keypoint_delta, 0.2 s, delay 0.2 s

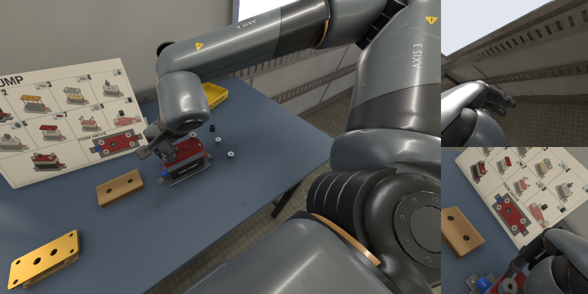R -145 346 280, 1 100 0, -76 1 66, 7, tips 17 30 123, 25 61 125, 6 45 63, -14 43 56. L -620 274 -150, -1 100 0, 97 1 -23, 96, tips 17 13 122, 29 -106 123, 6 -107 125, -18 -107 121. Base. Camera 1285, 0 74 67, 100 0 0

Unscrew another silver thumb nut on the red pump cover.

R502500502505500502490500495t500498500i500501499m500500500r500500500 L500500500 B500500500
